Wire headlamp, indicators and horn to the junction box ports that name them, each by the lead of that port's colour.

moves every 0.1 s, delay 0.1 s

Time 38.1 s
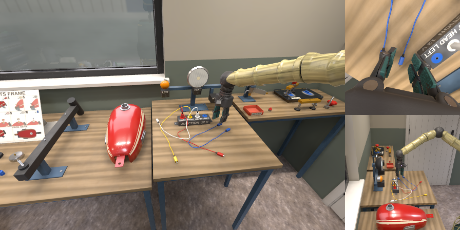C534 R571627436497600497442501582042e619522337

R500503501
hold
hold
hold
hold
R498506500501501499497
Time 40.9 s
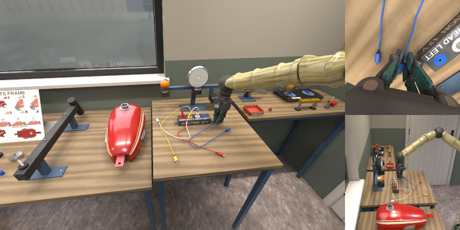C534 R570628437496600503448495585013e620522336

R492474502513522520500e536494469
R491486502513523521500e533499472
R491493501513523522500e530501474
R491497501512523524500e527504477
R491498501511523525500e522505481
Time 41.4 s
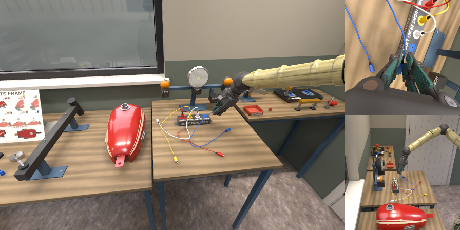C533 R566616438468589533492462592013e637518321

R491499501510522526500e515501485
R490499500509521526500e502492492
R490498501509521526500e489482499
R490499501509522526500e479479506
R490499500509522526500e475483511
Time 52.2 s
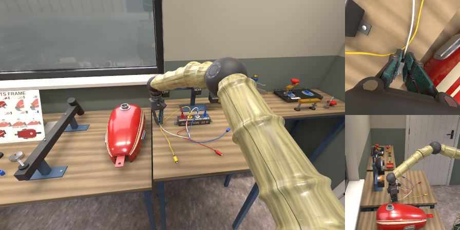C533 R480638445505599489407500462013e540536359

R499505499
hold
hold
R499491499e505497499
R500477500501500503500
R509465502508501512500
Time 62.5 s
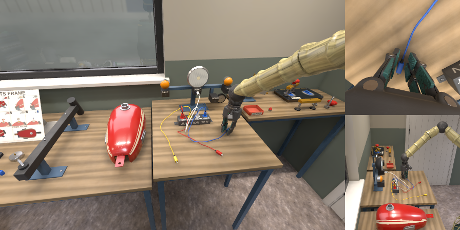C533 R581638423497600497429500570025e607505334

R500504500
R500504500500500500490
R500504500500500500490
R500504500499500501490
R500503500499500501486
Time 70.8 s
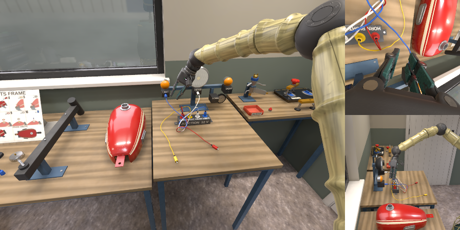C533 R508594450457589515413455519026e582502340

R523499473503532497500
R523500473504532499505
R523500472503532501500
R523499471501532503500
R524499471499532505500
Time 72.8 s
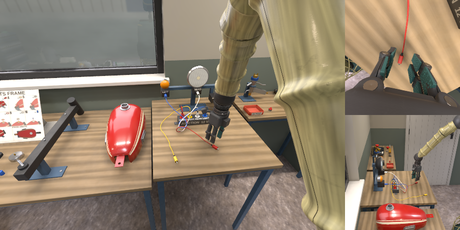C534 R553626395498600504576499565043e532477317

R502504499
R501501499
hold
hold
hold
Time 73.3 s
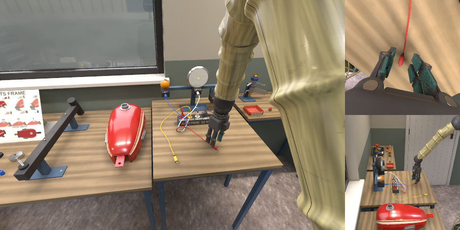C533 R554629394498600503576500565043e533478319

R499505501500499500497
R498511502500498500482
R498517502500498500500
R499519501
R500515500500499500500
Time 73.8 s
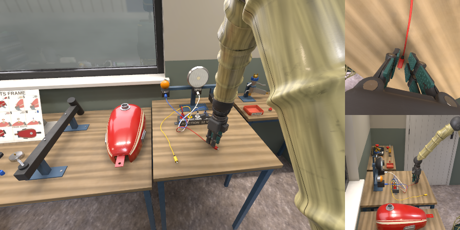C533 R553633395498600503575500566025e533481322

R500510500
R500506500
hold
R500502500
R500502500501500500476
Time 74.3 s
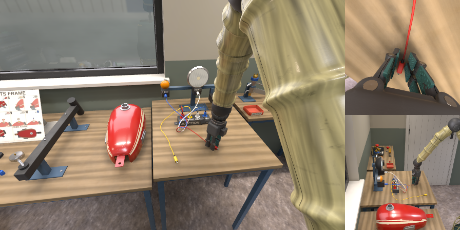C533 R553638395498600503574500567025e534484326

hold
hold
hold
hold
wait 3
R500489501
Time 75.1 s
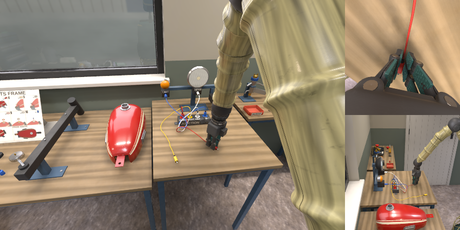C533 R553638395498600503574500567013e534483325

R501473501501499500500
R503456505507494499500
R504448511512487498500
R507453518514480496500
R510464523515474493500
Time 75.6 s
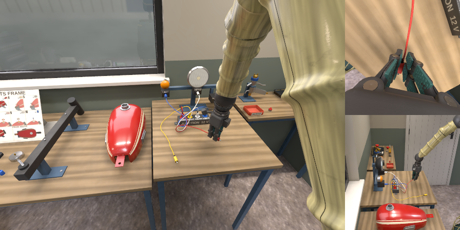C533 R554621398498599513567491574013e536473314

R510471526514471491500e533485485
R510475527512470490500e533490490
R510480526511471489500
R511487526511471487500
R511493527510471486500
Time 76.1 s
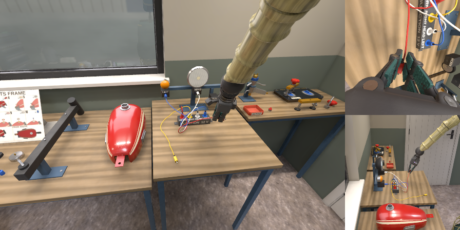C533 R559605411501593537517464592013e551466307

R511497527507471486500
R511499527504471485500
R511500527501471484500
R510500526497471484500
R510500526495471485500
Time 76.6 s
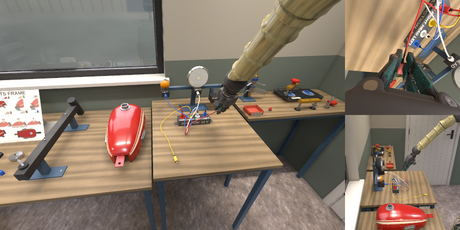C533 R566603426502588547456458579013e564470312

R510500525492471487500
R511500525489471488500
R510500525488471490500
R510501524487471491500e537532525
R510504523487471492500
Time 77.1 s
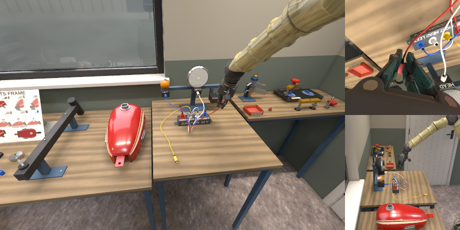C533 R572603440501595532412486546013e581481323

R509508523486471494500
R507516525484472497500
R506523528482475499500e492558544
R502528526487484500500e481552539
R496526523493492500500e483544530
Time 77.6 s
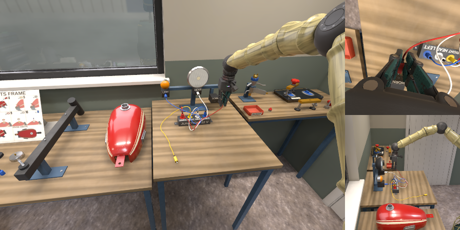C533 R577610454500600503400500496013e589507342

R496514516e489528518
R498504510e494513509
R499499505e497505505
R499499502e499502502
Re500501501
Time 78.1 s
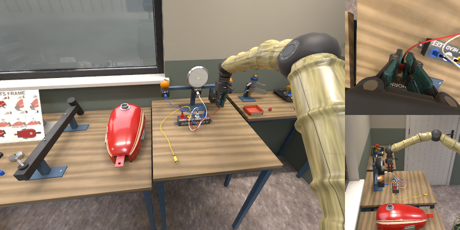C533 R576617462500600496401500489013e584521351

hold
hold
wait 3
R498501501
R497502503
R497502504499500499500
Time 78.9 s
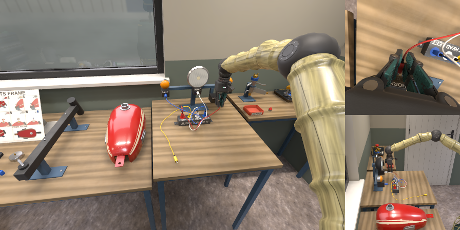C533 R576617463500600496401500489013e584521351

R497502504
R496501505
R497500505
R498500505
R499500505
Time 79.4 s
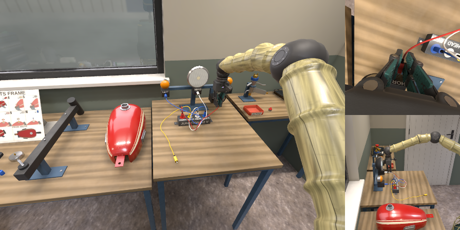C533 R574618465501600495401500489013e581525353

R499500505
R499499506
R499499506
R499499506
R500499508
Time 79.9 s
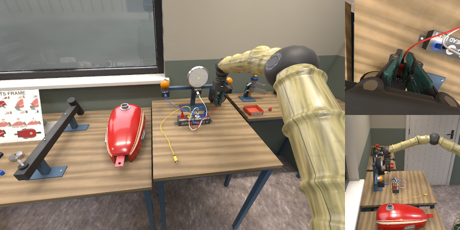C533 R574618468501600495401500489013e579529355

R499499509
R499500511502500500500
R499500511
R500500501500500500500
R500500500502500500500
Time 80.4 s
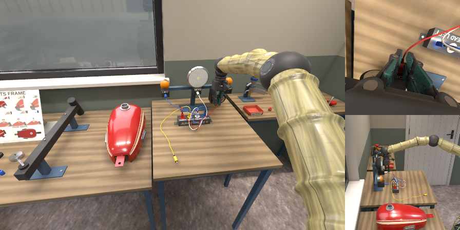C533 R574618470501600493401500489013e578533358

hold
hold
hold
hold
R499499500
R499499499
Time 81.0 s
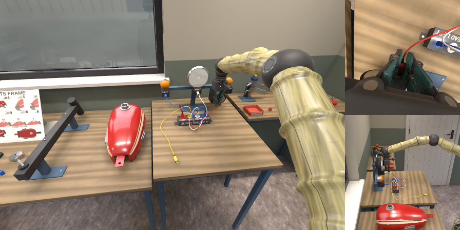C533 R574618469501600495401500489013e579531356

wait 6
R500499499500500500513
hold
hold
hold
hold
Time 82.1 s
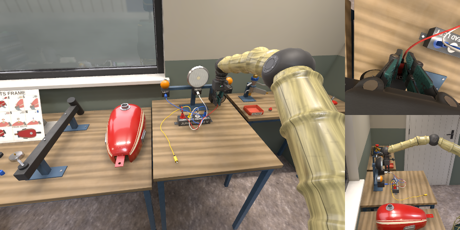C533 R574618469501600495401501489014e579530356

R500499500
R500495499
R500483497
R499470493503497501500
R493465487509491501500
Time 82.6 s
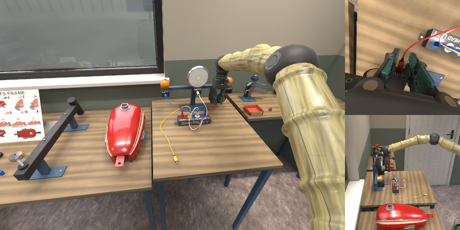C534 R574613468501600496401500488026e579528355

R487470480513484501500
R481484474514476500500
R478496472513471498500
R476500471512469496500e518467471
R475499470511469495500e516471472
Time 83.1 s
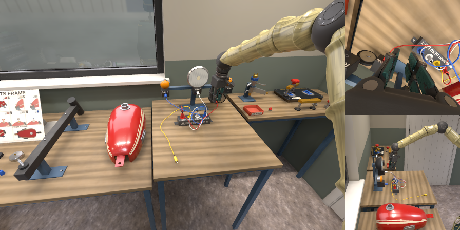C533 R565604456499598519414509450026e588502339

R475498469511470493500e511474475
R476499469511470492500e507476476
R476500469511470491500e502477477
R476500470510471490504
R475499469509471489500
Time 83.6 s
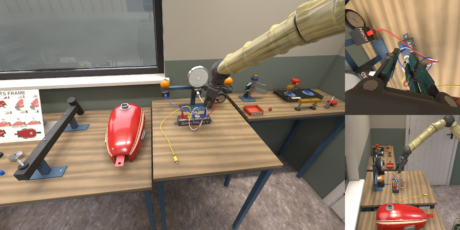C533 R552604439496592539458534416026e592487325

R475499469508471487506
R476500468506471486500
R475500468504471485500
R475500468502471485500
R475500468501471485504
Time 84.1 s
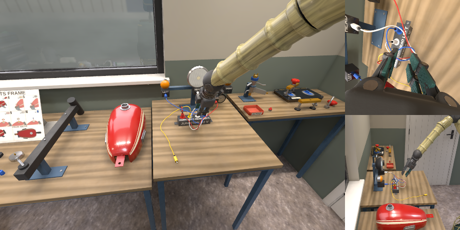C533 R538604422495588548518548414032e583475315

R476501468499471485500
R475500468497471485500e514501496
R476500468495471486500e522506501
R477501468494470486505e523509504
R476501468493470487500
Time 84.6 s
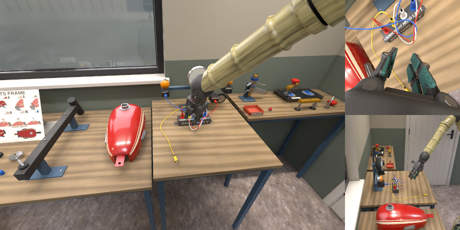C533 R525604404495591542573532439040e585472311

R475501468492470488500
R476501469491470489500
R477506470491470490500
R477513470490470492500
R478523472488470493500
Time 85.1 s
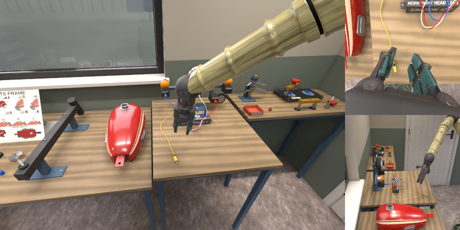C533 R512606387497597526599506488041e592478315

R481534476486472494500
R485541481487478496500e500538537
R492539489491488499500
R498531496496496500500
R501519497499499500500
